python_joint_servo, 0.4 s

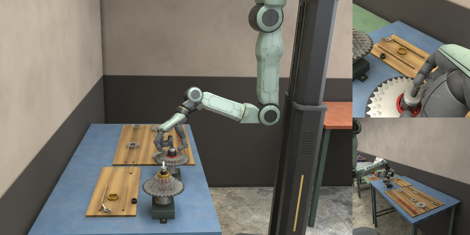R joints -10 -12 122 26 -76 -5, 432 192 130, -14 33 -93, 92 40 0, 31, tips 21 21 131, 21 91 132, 8 52 89, -14 49 79. Torso joints 752. Base. Camera 297 1452 678, 9 -95 -30, -99 -10 2
arm.servo_j([-0.175, -0.216, 2.122, 0.453, -1.324, -0.093])
arm.gripper.move(0.031)
arm.move_thumb(0.021, 0.021, 0.131)
arm.move_index(0.021, 0.091, 0.132)
arm.move_middle(0.008, 0.052, 0.089)
arm.move_ring(-0.014, 0.049, 0.079)
torso.move(0.752)
base.move(0.000, 0.000, 0.000)

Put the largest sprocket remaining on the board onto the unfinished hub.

arm.servo_j([-0.369, -0.176, 2.300, 0.124, -1.477, 0.025])
arm.gripper.move(0.032)
arm.move_index(0.021, 0.091, 0.133)
arm.move_middle(0.008, 0.052, 0.090)
arm.move_ring(-0.013, 0.049, 0.079)
